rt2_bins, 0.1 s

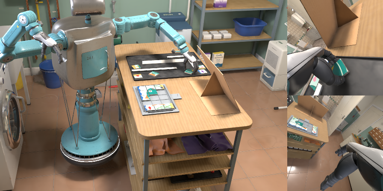R 361 -400 362, 0 0 -100, 92 38 0, 96, tips 15 -12 123, 21 106 124, 4 106 125. L 482 571 27, 1 0 -100, -96 -29 -1, 50, tips 15 -14 124, 24 -79 125, 7 -79 125. Base. Camera 1771 -1066 1050, -63 58 -52, 67 74 2

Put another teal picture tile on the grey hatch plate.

0 128 128 128 128 128 128 0 128 128 128 128 128 128 128 128 128 130 120 133 128 129 132 162 128 128 128 128 128 128 128 128 128 128 128 128
